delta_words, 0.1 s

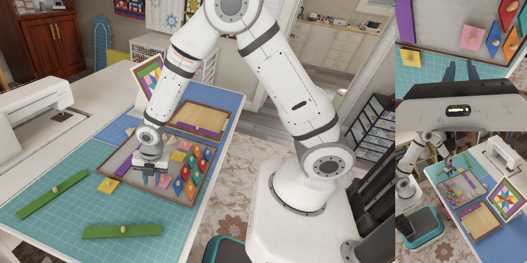R -87 594 489, 0 100 1, 100 0 -2, 28. Base. Camera 662, 7 59 80, 99 -12 0

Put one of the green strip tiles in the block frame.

R left 20 down 2 near 51 tipnear 1 ccw 2 B500500500
